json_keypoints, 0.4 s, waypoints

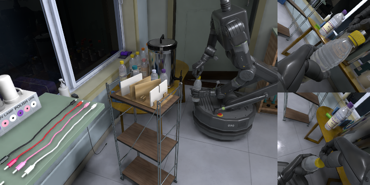R 269 74 547, 0 0 -100, 90 43 0, 0, tips 23 52 119, 23 59 125, 6 52 122, -10 43 55, -22 42 50. L 291 49 418, 75 -66 -3, -66 -75 -4, 31, tips 15 -20 125, 24 -76 128, 4 -56 119, -14 -59 119, -28 -92 108. Base. Camera 537 1562 1278, 13 -85 -51, -99 -11 -6
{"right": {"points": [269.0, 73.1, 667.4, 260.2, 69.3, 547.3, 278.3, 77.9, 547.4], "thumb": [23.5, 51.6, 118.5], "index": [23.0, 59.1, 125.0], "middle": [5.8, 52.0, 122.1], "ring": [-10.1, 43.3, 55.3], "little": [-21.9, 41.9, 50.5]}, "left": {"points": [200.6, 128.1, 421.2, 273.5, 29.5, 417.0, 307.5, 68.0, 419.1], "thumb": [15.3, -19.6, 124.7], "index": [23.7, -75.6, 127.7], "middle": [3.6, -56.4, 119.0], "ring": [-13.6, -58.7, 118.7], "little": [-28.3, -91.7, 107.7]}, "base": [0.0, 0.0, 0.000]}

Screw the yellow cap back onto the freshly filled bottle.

{"right": {"points": [267.3, 72.0, 669.5, 258.5, 68.2, 549.5, 276.5, 76.7, 549.5], "thumb": [15.8, 42.2, 122.5], "index": [23.0, 56.0, 124.3], "middle": [6.2, 55.6, 124.0], "ring": [-10.2, 43.0, 56.3], "little": [-21.5, 41.9, 50.5]}, "left": {"points": [202.5, 128.8, 422.8, 280.3, 35.7, 419.1, 304.5, 63.0, 420.0], "thumb": [19.3, -28.7, 124.0], "index": [23.8, -75.1, 127.7], "middle": [4.0, -55.9, 119.4], "ring": [-13.4, -55.9, 117.8], "little": [-27.1, -90.7, 108.7]}}
